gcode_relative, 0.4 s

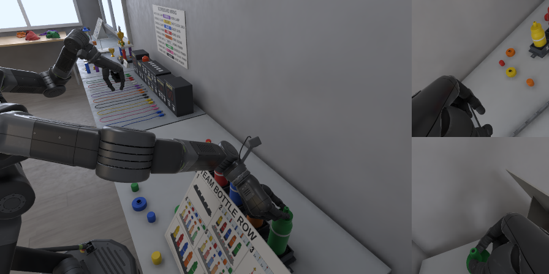R 496 -692 211, 56 -56 -61, -71 -71 0, 3, tips 16 33 124, 16 58 126, 7 45 63, -11 43 56, -22 41 51. L 451 117 351, 0 0 -100, -91 42 0, 8, tips 15 -30 125, 15 -63 126, 6 -43 75, -10 -40 66, -22 -39 59. Base. Camera 62 -848 732, 57 60 -56, 72 -69 -1

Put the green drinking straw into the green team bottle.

T1 G91 G1 X0.2 Y0.0 Z0.8 A0.0 B-0.3 C0.2 S8.3
T1 M100 (thumb) 0.6 -4.7 0.2
T1 M100 (index) -1.1 4.9 0.4
